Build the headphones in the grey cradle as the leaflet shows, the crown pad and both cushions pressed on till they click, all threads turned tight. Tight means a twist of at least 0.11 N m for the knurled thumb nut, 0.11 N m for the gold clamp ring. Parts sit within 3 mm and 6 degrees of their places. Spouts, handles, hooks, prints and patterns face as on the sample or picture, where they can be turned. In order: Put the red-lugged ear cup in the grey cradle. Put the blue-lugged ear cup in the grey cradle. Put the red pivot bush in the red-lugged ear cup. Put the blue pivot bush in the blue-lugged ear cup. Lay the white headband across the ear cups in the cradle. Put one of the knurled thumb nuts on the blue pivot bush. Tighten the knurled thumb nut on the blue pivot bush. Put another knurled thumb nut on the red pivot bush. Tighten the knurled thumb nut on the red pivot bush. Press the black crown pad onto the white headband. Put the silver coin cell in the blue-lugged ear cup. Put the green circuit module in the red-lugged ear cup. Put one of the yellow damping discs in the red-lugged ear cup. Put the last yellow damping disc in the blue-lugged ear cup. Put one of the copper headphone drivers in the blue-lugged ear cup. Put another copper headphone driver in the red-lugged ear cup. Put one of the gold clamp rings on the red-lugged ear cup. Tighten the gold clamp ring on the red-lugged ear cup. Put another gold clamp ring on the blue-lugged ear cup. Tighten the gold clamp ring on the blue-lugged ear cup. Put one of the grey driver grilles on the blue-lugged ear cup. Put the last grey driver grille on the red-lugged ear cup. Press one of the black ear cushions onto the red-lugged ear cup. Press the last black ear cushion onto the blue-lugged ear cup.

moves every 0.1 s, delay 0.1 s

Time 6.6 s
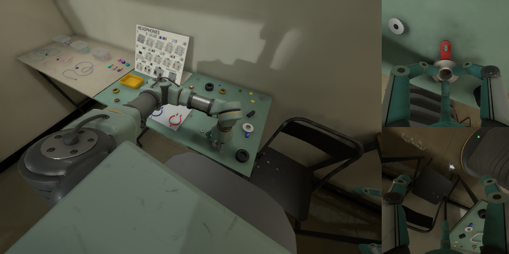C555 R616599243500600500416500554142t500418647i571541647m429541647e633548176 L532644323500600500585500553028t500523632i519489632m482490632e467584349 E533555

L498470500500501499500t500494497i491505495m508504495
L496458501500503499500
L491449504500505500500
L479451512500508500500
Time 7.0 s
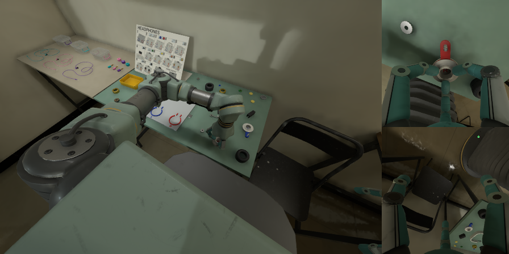C555 R616599243500600500416500554142t500418647i571541647m429541647e633548176 L532636323500600500586500552028t500523632i519489632m482490632e467579351 E533555

L465460521500510500500
L451478531500512500500
R497498500 L442492537500513500500t500493496i490506494m509505495
L438503540500514500500m509505494
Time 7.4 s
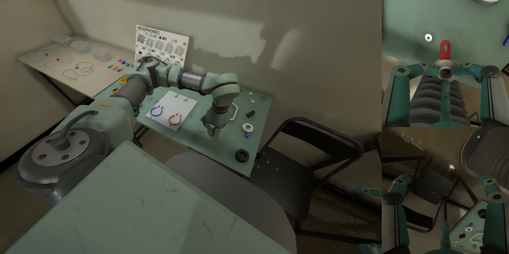C555 R616599243500600500416500554142t500418647i571541647m429541647e633548176 L523622329501600500591499542028t500523632i519489632m482490632e457568355 E533555

L437507540500515500500t500492495
L438509539500515501500i489506493m510505494
L438509539500515501500
L440509538500514501500t500491495i488507492m511506493
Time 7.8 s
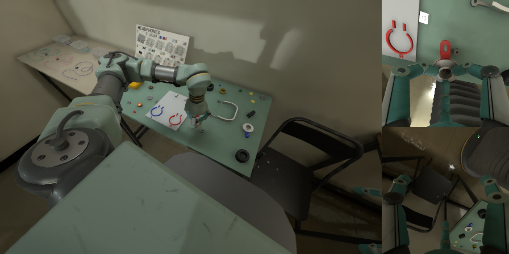C555 R616598243500600500416500554142t500418647i571541647m429541647e633548176 L502624343501600500597499526028t500523632i519489632m482490632e432564352 E533555

L443508536501513500500
L452507530501512500500
L462505523501511500500i487508492m512507493
L474503516500509500500t500490494m512507492
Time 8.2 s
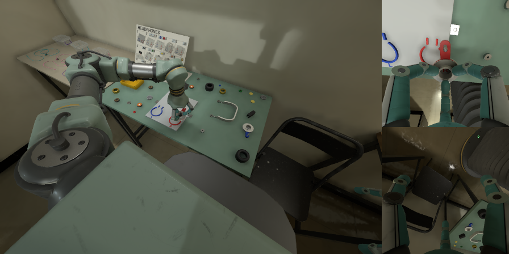C555 R616598243500600500416500554142t500418647i571541647m429541647e634548176 L483627355500600500599500511028t500523632i519489632m482490632e414561345 E533555

L483501510500506500500
L491500505
hold
L499499500
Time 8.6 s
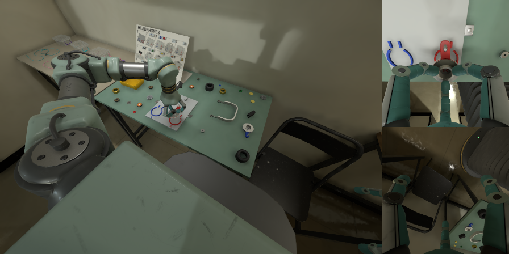C555 R616598243500600500416500554142t500418647i571541647m429541647e634548176 L476628360500600500600500502028t500523632i519489632m482490632e408559342 E533555

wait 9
L500499499
hold
L501499498
hold
hold
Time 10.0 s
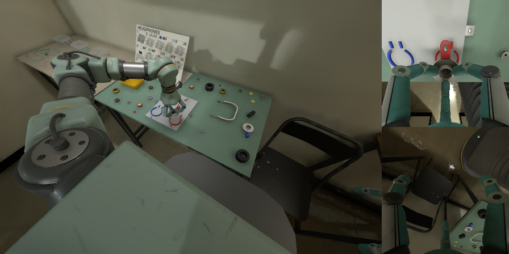C555 R616598243500600500416500554142t500418647i571541647m429541647e634548176 L476628360500600500600500502028t500523632i519489632m482490632e408559342 E533555

hold
L500506498500501500500
L500514498
L501524497
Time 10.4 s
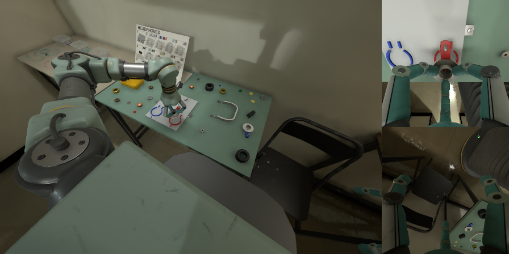C555 R616598243500600500416500554142t500418647i571541647m429541647e634548176 L476629360500600500600500502028t500523632i519489632m482490632e408560342 E533555

L500527497
L500523497
L499516498
L500509499
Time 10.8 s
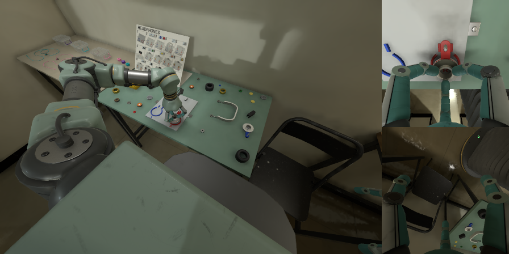C555 R616598243500600500416500554142t500418647i571541647m429541647e634548176 L476638359500600500600500501028t500523632i519489632m482490632e409563342 E533555

L500506499
L500504500
L499503499
L499504499
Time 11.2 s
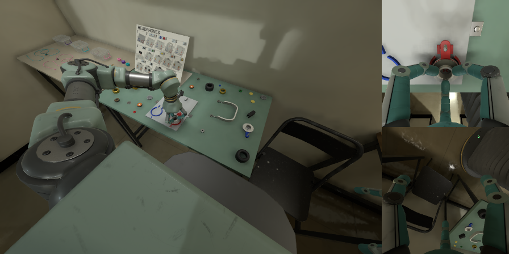C555 R616598243500600500416500554142t500418647i571541647m429541647e634548176 L477640359500600500600500501028t500523632i519489632m482490632e410565343 E533555

L499504499
L499504499
Lt500490493m511507493
hold
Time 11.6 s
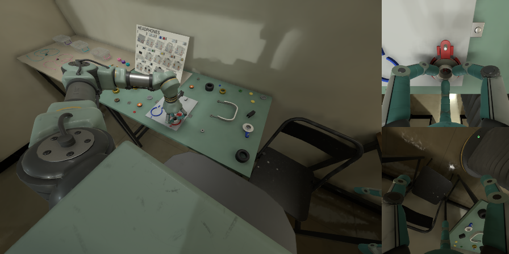C555 R616599243500600500416500554142t500418647i571541647m429541647e633548176 L477641360500600500600500501028t500523632i519489632m482490632e410565343 E533555

hold
L499499500500500500500
hold
hold
Li487506492m512505494
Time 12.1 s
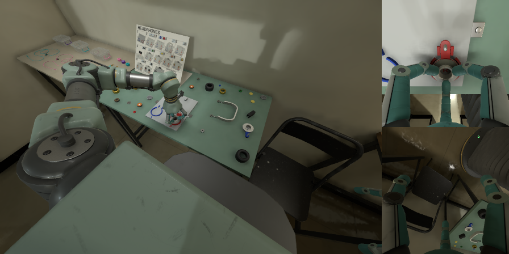C555 R616599243500600500416500554142t500418647i571541647m429541647e633548176 L477641360500600500600500501028t500523632i520490632m481491632e410565343 E533555

hold
hold
hold
Lm513505493
Lt500493495i490505494m509503495
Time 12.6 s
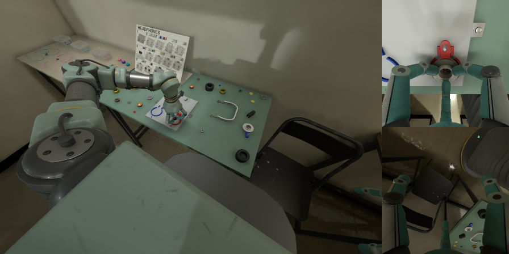C555 R616599243500600500416500554142t500418647i571541647m429541647e633548176 L477641360500600500600500501028t500523632i520489632m481491632e410565343 E533555

Lt500498499i497502499m503501499
Lt500501500i501500500m499500500
Lt500503500i502499500m498499500
Lt500504500i503498500m496498500
Lt500505500i505497500m495497500
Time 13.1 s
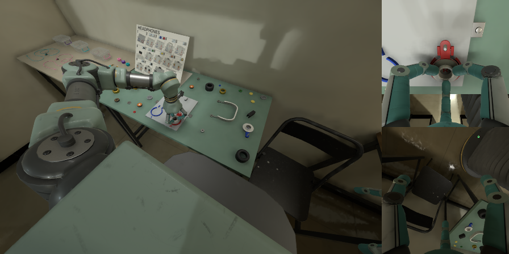C555 R616598243500600500416500554142t500418647i571541647m429541647e634548176 L477641360500600500600500501031t500524632i521489632m480490632e410565343 E533555

Li504497500m495496500
hold
Lt500501501
Lm500499501
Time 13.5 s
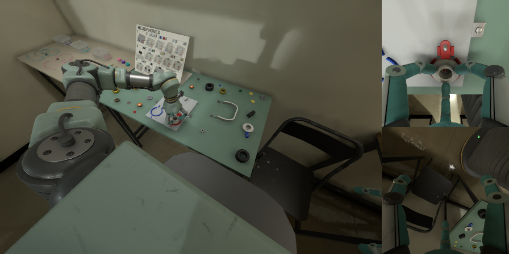C555 R616598243500600500416500554142t500418647i571541647m429541647e634548176 L477642360500600500600500501041t500529632i525486632m475486632e410565343 E533555

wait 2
L499491498
L500482498500501500500
L500466498500502500500
L503454498500503500500
